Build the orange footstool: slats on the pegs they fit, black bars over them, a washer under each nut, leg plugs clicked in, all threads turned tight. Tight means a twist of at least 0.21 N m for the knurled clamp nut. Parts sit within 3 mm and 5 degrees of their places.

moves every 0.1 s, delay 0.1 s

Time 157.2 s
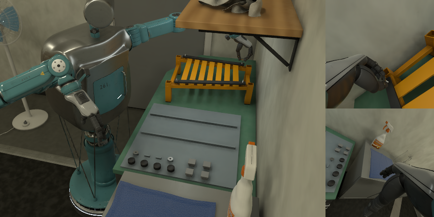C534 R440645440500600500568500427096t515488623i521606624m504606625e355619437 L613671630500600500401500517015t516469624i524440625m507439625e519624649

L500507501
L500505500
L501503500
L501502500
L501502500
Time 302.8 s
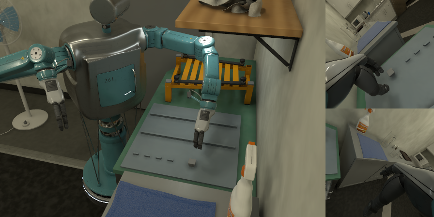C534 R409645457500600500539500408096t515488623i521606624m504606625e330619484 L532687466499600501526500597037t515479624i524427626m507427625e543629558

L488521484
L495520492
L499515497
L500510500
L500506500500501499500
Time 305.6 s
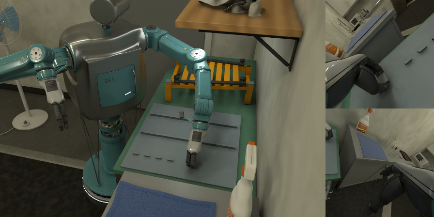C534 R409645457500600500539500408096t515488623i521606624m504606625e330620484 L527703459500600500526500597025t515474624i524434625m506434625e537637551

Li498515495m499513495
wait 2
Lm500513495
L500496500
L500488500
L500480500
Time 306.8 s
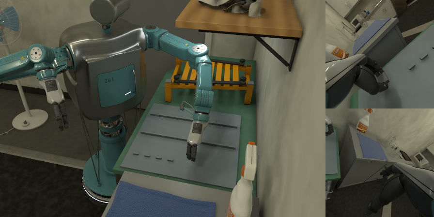C534 R409645457500600500539500408096t515488623i521606624m504606625e330620484 L527693460500600500526500597024t515473624i524434625m506434625e539631553

hold
hold
B498502500
B493509500
B484519500
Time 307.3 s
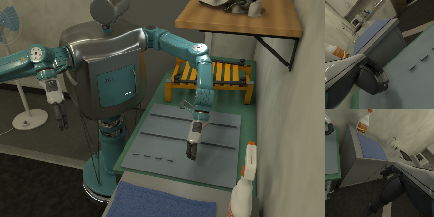C534 R410645459500600500539500408096t515488623i521606624m504606625e331620486 L527692461500600501526499597024t515473624i524434625m506434625e539631555

B476528500
B470536500
B465542500
B462546499
B461547499
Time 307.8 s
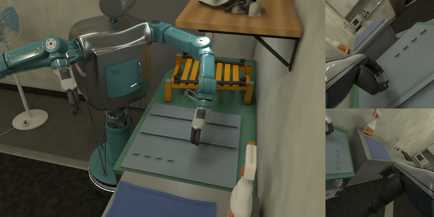C534 R417645485500600500539500408096t515488623i521606624m504606625e337620512 L535692487500600500526500597024t515473624i524434625m506434625e546631581

B462546500
Lt502472490 B464543500
B469538500
B475530500
B482521500
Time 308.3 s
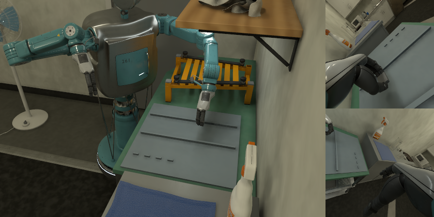C534 R425644514500600500539500408096t515488623i521606624m504606625e345620541 L543692516500600500526500597024t515473624i524434625m506434625e554631609

B490512499
hold
hold
hold
hold
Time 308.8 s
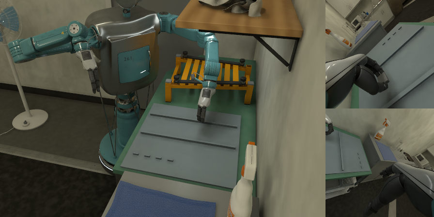C534 R425645517500600500539500408096t515488623i521606624m504606625e346620544 L543692519500600500526500597024t515473624i524434625m506434625e555631612

hold
hold
hold
L500491500
L501481501
L503471505
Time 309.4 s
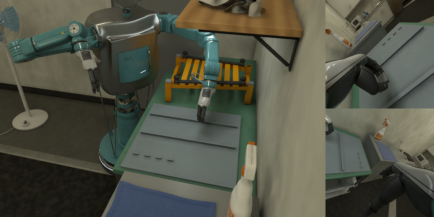C534 R425645517500600500539500408096t515488623i521606624m504606625e346620544 L543689519500600500526500597024t515473624i524434625m506434625e556629613

L507466510
L515469520
L522475529e521484530
L527478536e523485536
L529479539500499500500e522488539
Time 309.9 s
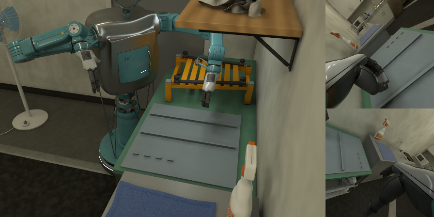C534 R426645517500600500539500408096t515488623i521606624m504606625e346620545 L551674529500600500526500597024t515473624i524434625m506434625e565620626

L530480541e520493540
L531479540e516493540
L531479540
L531481541501499500500
L531487542
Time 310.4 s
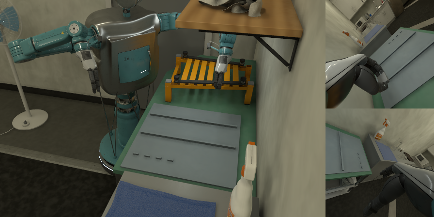C534 R425645517500600500539500408096t515488623i521606624m504606625e346620544 L567663551500600499525501597024t515473624i524434625m506434625e573617648

L532493542
L532498543e504502538
L533500543
L533501543501499501500
L533502543
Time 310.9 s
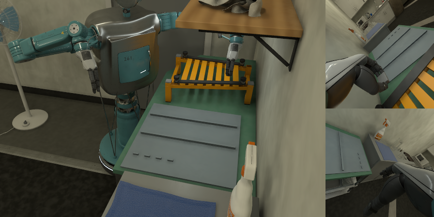C534 R425645517500600500539500408096t515488623i521606624m504606625e346620545 L582660572501600500524500597024t515473624i524434625m506434625e575619664

L533501543500499500500
L532501543
L532501543
L533502543
L533502543501499500500
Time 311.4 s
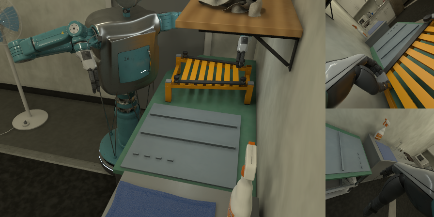C534 R425645517500600500539500408096t515488623i521606624m504606625e346620545 L602661598500600499523501597024t515473624i524434625m506434625e574623682

L533501543e497499513
L531500541e497498510
L529502539
L525507533500499500500
L520512526
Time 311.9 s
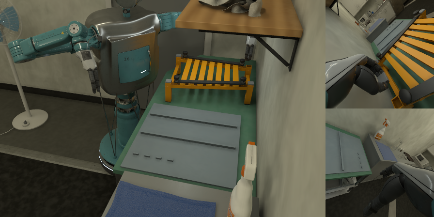C534 R425645517500600500539500408096t515488623i521606624m504606625e346620544 L618662620500600500522500598024t515473624i524434625m506434625e572623687

L512517516
L506519508
L502516502
L501511500
L500506500
